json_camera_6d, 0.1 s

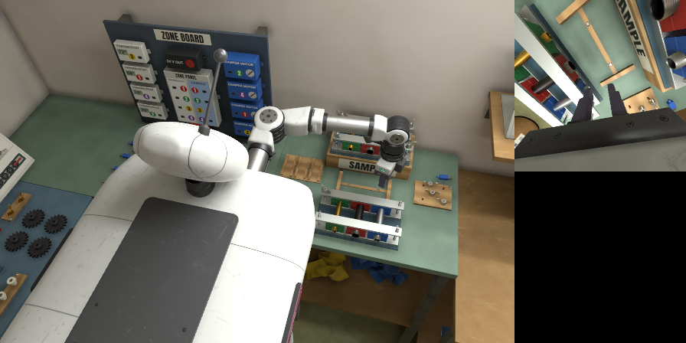R 410 28 1345, 7 64 76, 58 -65 49, 28. Base. Camera 2034, -8 -64 -76
{"arm": {"position": [0.410, 0.028, 1.345], "rotation": [-0.813, -0.403, 0.419, 0.577, -0.651, 0.493], "gripper": 0.028}, "base": [0.000, 0.000, 0.000]}

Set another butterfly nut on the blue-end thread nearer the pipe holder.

{"arm": {"position": [0.467, 0.029, 1.350], "rotation": [-0.860, -0.340, 0.380, 0.503, -0.687, 0.523], "gripper": 0.028}, "base": [0.000, 0.000, 0.000]}
